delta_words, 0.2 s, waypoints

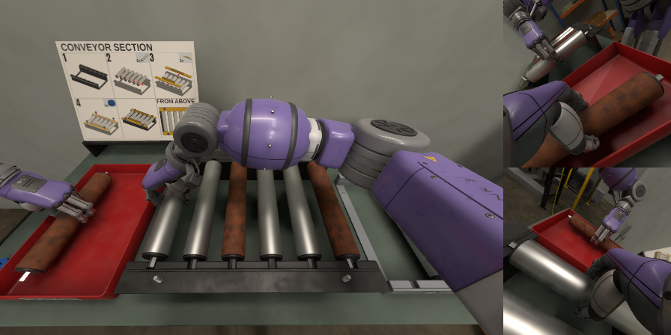R -188 357 222, 1 100 0, -100 1 -1, 39, tips 15 21 124, 24 74 125, 6 75 125, -10 43 56. L -461 406 205, 0 100 0, -100 0 0, 38, tips 15 -20 124, 23 -74 126, 6 -74 125, -10 -43 56. Base. Head 0 47. Camera 447, 0 73 68, 100 0 0

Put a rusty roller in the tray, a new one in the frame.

R down 11 near 1 tipaway 0 close 15t504539485i498479494m499480493r500500500 L down 13 tipaway 0 close 15t504462486i498520495m500519493r500500500 B500500500
